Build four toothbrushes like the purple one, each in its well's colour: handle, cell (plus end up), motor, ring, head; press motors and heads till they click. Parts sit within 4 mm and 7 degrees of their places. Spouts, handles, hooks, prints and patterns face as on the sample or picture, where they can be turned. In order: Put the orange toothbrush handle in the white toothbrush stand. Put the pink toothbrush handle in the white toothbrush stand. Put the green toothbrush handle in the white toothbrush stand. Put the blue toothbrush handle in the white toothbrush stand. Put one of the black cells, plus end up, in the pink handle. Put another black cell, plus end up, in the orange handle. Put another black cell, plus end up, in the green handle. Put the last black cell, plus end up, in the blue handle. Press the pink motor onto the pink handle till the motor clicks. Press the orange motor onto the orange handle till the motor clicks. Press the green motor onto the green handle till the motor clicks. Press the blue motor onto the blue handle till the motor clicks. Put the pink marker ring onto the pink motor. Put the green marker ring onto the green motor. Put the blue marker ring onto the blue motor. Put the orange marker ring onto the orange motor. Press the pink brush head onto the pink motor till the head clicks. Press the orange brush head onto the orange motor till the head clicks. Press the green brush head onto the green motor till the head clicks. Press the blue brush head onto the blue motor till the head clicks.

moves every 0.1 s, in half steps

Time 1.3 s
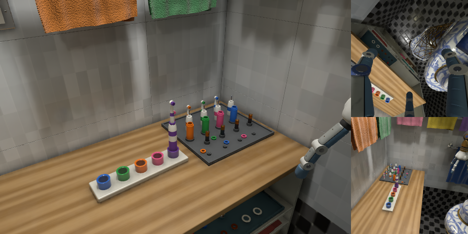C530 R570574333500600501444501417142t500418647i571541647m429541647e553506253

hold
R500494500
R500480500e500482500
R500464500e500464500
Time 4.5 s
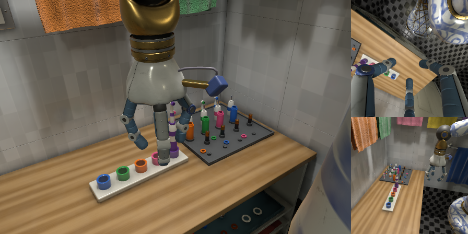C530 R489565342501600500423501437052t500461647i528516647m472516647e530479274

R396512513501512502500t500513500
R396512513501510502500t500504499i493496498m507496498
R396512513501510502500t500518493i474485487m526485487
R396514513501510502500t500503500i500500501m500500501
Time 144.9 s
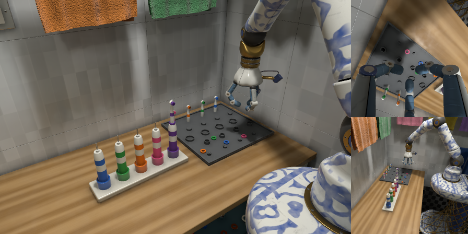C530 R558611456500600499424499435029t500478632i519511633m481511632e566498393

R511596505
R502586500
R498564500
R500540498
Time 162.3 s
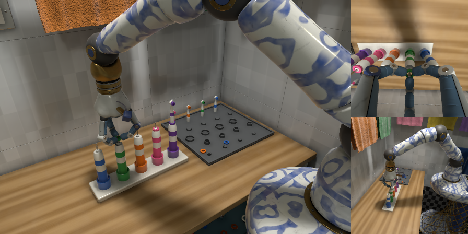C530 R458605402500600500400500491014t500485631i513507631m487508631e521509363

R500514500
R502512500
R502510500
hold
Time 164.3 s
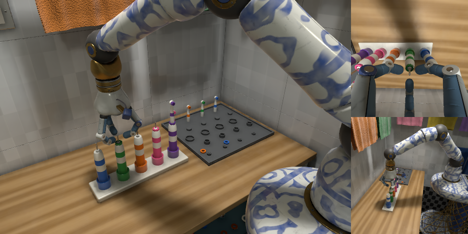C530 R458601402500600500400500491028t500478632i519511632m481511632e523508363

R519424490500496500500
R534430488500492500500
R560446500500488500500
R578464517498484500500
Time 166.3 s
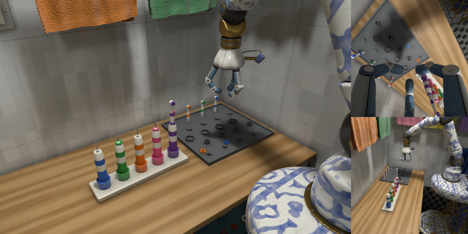C530 R540593446500600500443500418029t500478632i519511632m480511632e561490379

R516594510
R505602503e475534541
R502604499502500500500e473538543
R500602498
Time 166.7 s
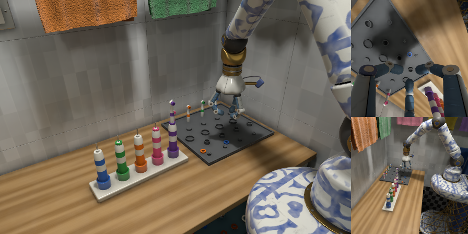C530 R542612448500600499444499417029t500478632i519511632m480511633e556498389

R500594498
R500584498
R500562500
R500540500
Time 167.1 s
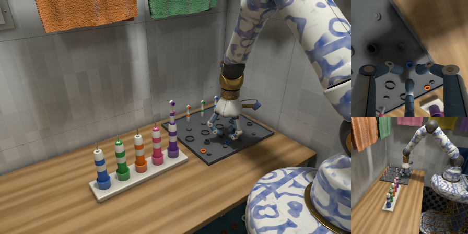C530 R542633448500600499444499417029t500478632i519511632m480511633e553507398

R498520500
hold
hold
hold
hold
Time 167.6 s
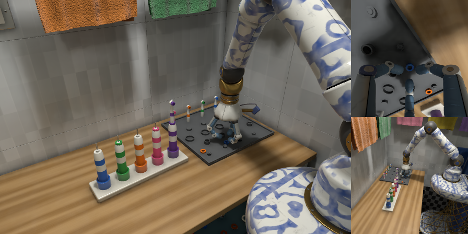C530 R542636448500600500444500417029t500478632i519511632m480511633e553509399

R502506500
R504514499
R502518499
R500518498
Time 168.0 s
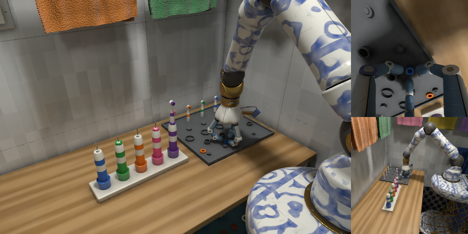C530 R542639448500600500444500417029t500478632i519511632m480511633e553510401

R500518500
R500516502
R500510500
hold
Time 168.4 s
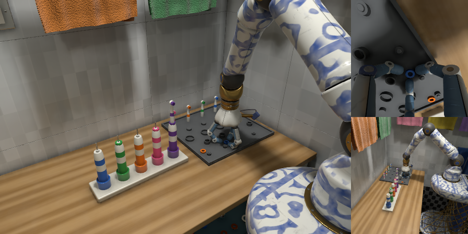C530 R542641448500600500444500417028t500478632i519511632m481511632e552512402

hold
Rt500503501i498499501m502499501
Rt500505501i496498501m504498501
hold
Rt500504500i496498500m504498500
Rt500503500i496498500m504498500
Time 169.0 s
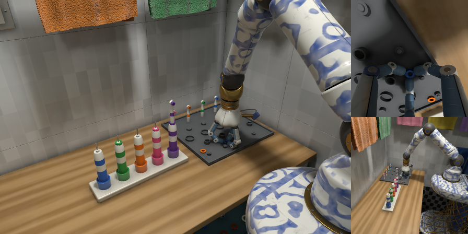C530 R542641448500600500444500417019t500483632i515509632m485509632e552512402

Rt500503500i496498500m504498500
Rt500499500i500500501m500500501
Rt500503497i494496496m506496496
Rt500509494i487492490m513492490
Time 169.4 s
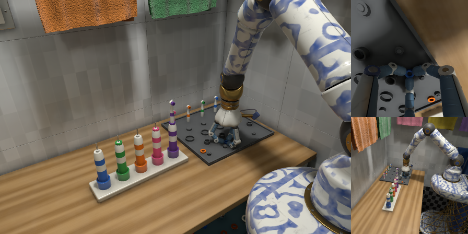C530 R542641448500600500444500417016t500484632i513508632m486508632e552512402

Rt500513491i483490485m517490485
R500500500i483491487m516491487
R500488500t500512492
R500470498
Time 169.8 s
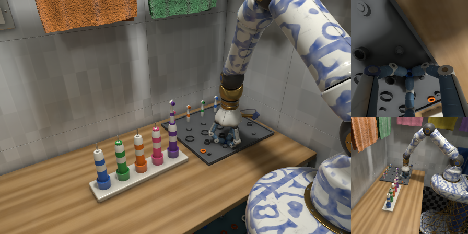C530 R542640448500600500444500417014t500485631i513507631m488508631e553511402

R500444498e499466469
R500422500m516490487
R498406501
R500398502
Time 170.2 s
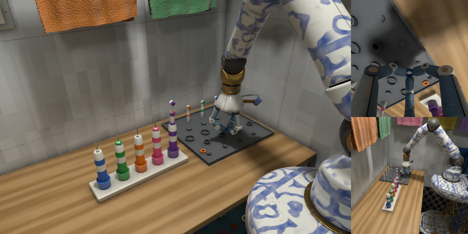C530 R542624448500600500444500417014t500485632i513507631m487508631e554502394

R500394500
R498394500
R496396499
R491402496
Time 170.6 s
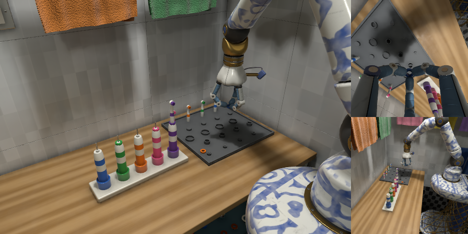C530 R542601447500600501444500417014t500485632i513507631m487508631e560493383

R471416483498504500500
R450434469498508500500
R433456455500514498500
R421476444500516500500
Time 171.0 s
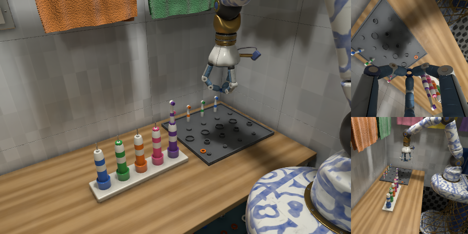C530 R532586441500600501439501421014t500485632i513507631m487508631e560488373

R417490436500520500500e478494466
R417498434498522500500e475498469
R420500433498524500500
R422502433500526502500
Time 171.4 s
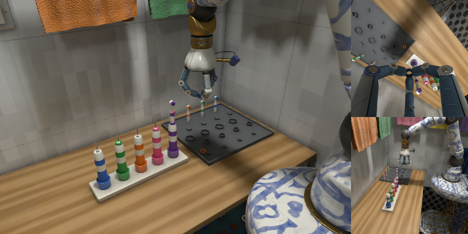C530 R514585426501600500427501432014t500485632i513507631m487508631e556487367

R420502431500526502500
R420502431500528500500i483492486m515489487
R420502433500528500500
R420502433500528502500
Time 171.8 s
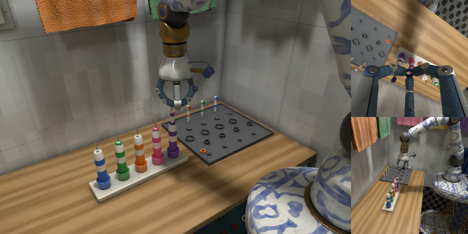C530 R497586411501600501414501448014t500485632i513507631m487508631e550488362

R419502435500528502500
R417502436500528502500
R414502438500528500500
R412502441500526500500e448526477
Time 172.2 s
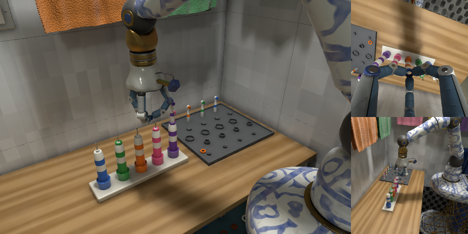C530 R479586397501600500405501468014t500485632i513507631m487507631e542491358

R408502448500524502500e443532480
R405504458500522502500e441540488
R406510479500518502500
R410518498500516502500
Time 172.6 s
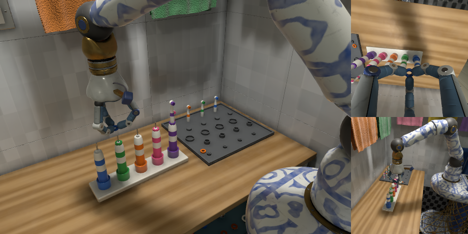C530 R458587388501600500401501484014t500485632i513507631m487507631e528500355

R428532517500512502500
R449542531501508502500
R472542528501506502500
R490534516
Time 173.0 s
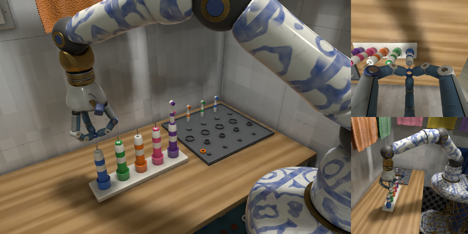C530 R446595392501600500400501491014t500485632i513507631m487507631e517513359

R498518508
R501506502
hold
hold
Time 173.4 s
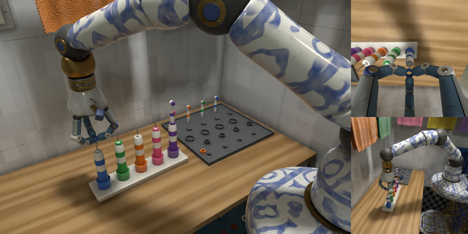C530 R446598393500600500400500492014t500485632i513507631m487507631e517514360

R500510502
R500522502
R500528502
R500528500
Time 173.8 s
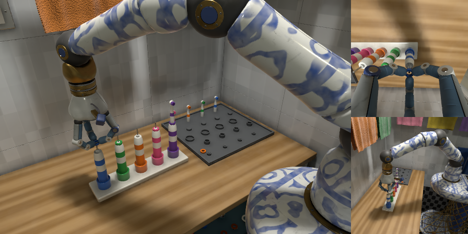C530 R446602393500600500400500492014t500485632i513507631m487507631e516515360

R500524500
R500520500
R502516500
R502514500
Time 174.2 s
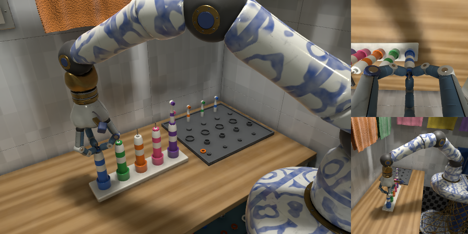C530 R446606393500600500400500492014t500485632i513507631m487507631e515516361

hold
Rm514488487
hold
hold
Rt500507496i491496494m508494494
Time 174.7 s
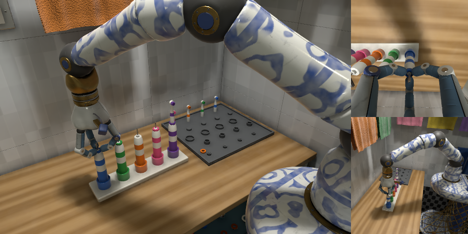C530 R446607393500600500400500492014t500485632i513507631m487507631e515517361

Rt500501500i499500500m501500500
Rt500499500i501500500m499500500
Rt500498500i502501500m498501500
Rt500497500m498501500
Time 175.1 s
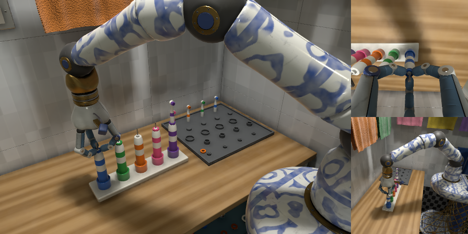C530 R446607393500600500400500492015t500484632i513507631m487508631e515517361

Rt500496500i503502500m497502500
hold
hold
Ri502501501m498501501
Rt500500501i502501501
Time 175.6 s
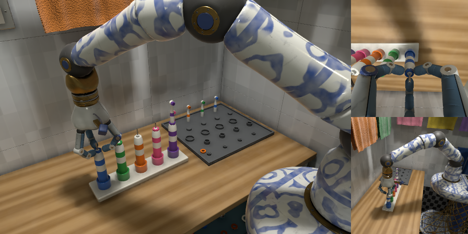C530 R446607393500600500400500492022t500480632i516509631m483509631e515517361

R500492500t500497501i504503501m497502501
R500476500
R502460500t500495500i504503500m495503500
R506448501t500494500i505503500m494503500
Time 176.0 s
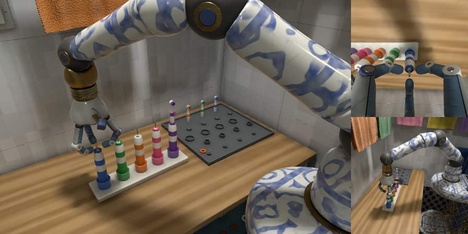C530 R446603393500600500400500492030t500477633i520512632m480511632e516515360

R520446511
R545452528
R566462543500498500500m499501500
R582470551e548454508
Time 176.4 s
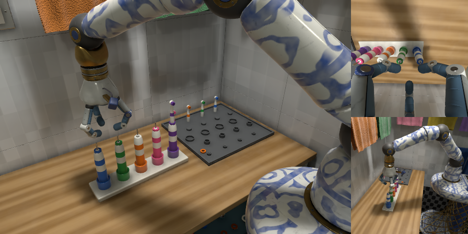C530 R454592398499600501400499491040t500472633i524514632m476514632e523506361

R590476553499496498500e548456508
R591480555
R591484557500498498500
R591484555500496498500
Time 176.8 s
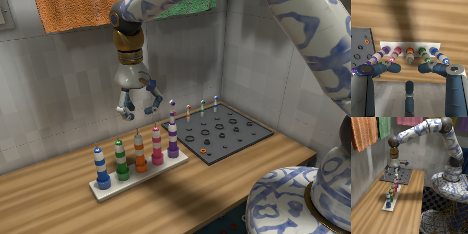C530 R474588411500600500401500489040t500472633i524514632m476514632e534497364

R591482555
R591482555498496500500
R591484555498496500500
R591484555500496498500
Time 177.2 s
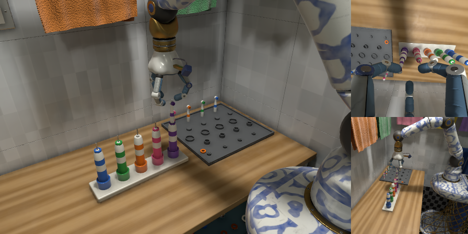C530 R494584423499600500401499486040t500472633i524514632m476514632e545492367

R589486555
R591492555500498500500
R586506554
R575526547500498498500e509506521
